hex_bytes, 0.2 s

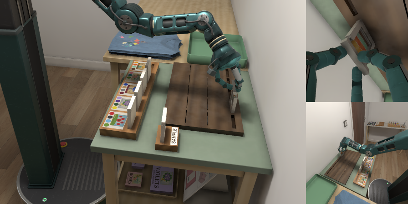R 302 535 909, 41 91 0, -33 15 93, 25, tips 0 -27 153, 9 5 151, -23 13 153. Base. Camera 649, 2 56 83, 100 -3 0

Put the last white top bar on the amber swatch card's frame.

7F57F98347E780A809EDE800800800800800800800800800800800800
